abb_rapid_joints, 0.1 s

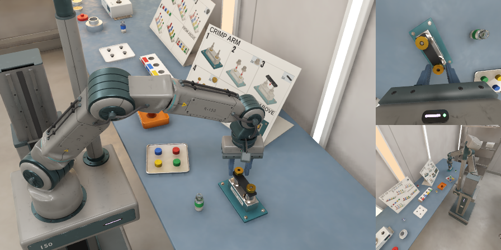R joints -43 34 37 89 -21 65 -73, 268 503 91, -1 -1 -100, -39 -92 1, 36. Torso joints 445. Base. Camera 903 47 929, -69 32 -65, 41 91 0
MoveAbsJ [-42.5,34.2,36.6,88.6,-21.3,65.2,-73.2], vmax, fine, tool0;
g_MoveTo 36.0;
Set_torso [445.3];
Set_base [0.0,0.0,0.0];

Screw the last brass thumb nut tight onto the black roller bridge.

MoveAbsJ [-37.9,36.1,43.9,89.0,-26.1,66.0,-100.8], vmax, fine, tool0;
